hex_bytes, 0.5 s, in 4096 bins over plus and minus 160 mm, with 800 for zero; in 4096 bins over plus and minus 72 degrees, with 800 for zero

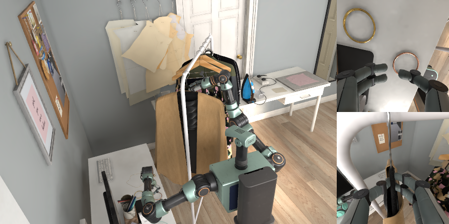R 63 806 1541, -86 41 30, 33 0 94, 0, tips 0 -9 144, 12 9 147, -12 4 145. L -271 1510 1296, 0 100 0, 90 0 45, 20, tips 0 19 129, 12 -18 130, -12 -18 130. Camera 1545, -5 53 84, 99 10 0

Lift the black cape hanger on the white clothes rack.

81B7FE7EC7E57FF80DFFF8007EA80B80080A80C80081680C800800800800800800D7B800800800800800800800800800
